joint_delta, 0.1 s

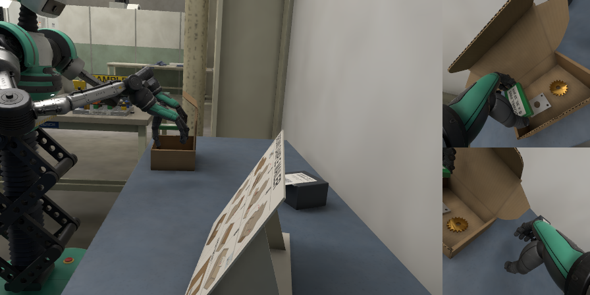R joints 43 55 -40 112 43 -64 31, 551 -216 938, 12 1 -99, 97 22 12, 65, tips 15 7 124, 21 86 126, 4 87 126, -12 88 121, -28 89 109. L joints 53 26 -52 106 24 -89 51, 538 54 933, 3 0 -100, -100 5 -3, 80, tips 15 0 124, 21 -95 125, 4 -95 125, -12 -95 122, -28 -91 109. Torso joints 269. Base. Camera 607 -1385 1232, 10 96 -26, 99 -8 6

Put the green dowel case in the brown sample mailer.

R484549523475564559432499t500501500i500500500m500501500l500499500 L526410462429453491532485t501477500i500512501m500507500r500504500l500500500 B500500500
